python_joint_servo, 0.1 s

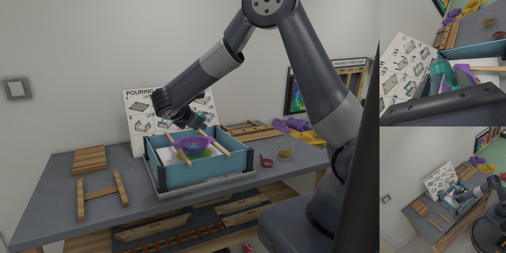R joints -48 38 87 -62 75 148, 499 207 182, 60 -61 -51, -80 -48 -36, 58. Torso joints 499. Base. Camera -238 467 443, 90 -28 -34, -31 -95 -4
arm.servo_j([-0.845, 0.672, 1.522, -1.086, 1.318, 2.587])
arm.gripper.move(0.058)
torso.move(0.499)
base.move(0.000, 0.000, 0.000)

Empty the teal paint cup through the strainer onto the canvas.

arm.gripper.move(0.055)
